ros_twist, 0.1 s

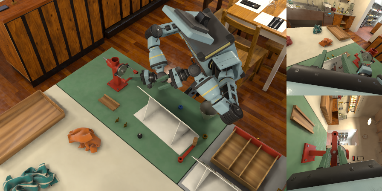R 594 12 188, 89 -44 -13, 20 11 97, 23. L 504 279 363, 90 -17 -40, -18 -98 1, 49. Base. Camera 925 1241 1501, -21 -61 -76, -95 32 0

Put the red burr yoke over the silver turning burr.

right_twist: {linear: {x: 0.003, y: -0.021, z: -0.001}, angular: {x: -0.10, y: -0.04, z: -0.09}}
right_gripper: {position: 0.000}
left_twist: {linear: {x: 0.000, y: 0.000, z: 0.000}, angular: {x: 0.00, y: 0.00, z: 0.00}}
left_gripper: {position: 0.049}
cmd_vel: {linear: {x: 0.000, y: 0.000}, angular: {z: 0.00}}
